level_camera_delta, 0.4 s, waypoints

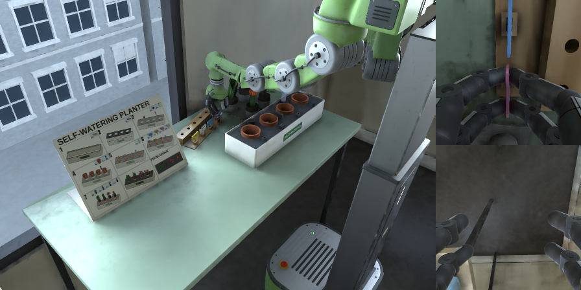R 704 744 1581, 1 100 0, -73 1 68, 77, tips 18 -46 147, 18 47 147, -18 47 147, -18 -47 147. L -6 891 1391, 0 100 0, -87 0 49, 0, tips 19 5 146, 18 -7 146, -18 -6 146, -18 6 146. Base. Camera 1744, 0 61 79, 100 0 0

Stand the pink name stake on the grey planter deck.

R500500500500500500499t500500500i500500500m500500500r500500500 L510470500500500500501t500473482i500537472m500537473r500463473 B500500500
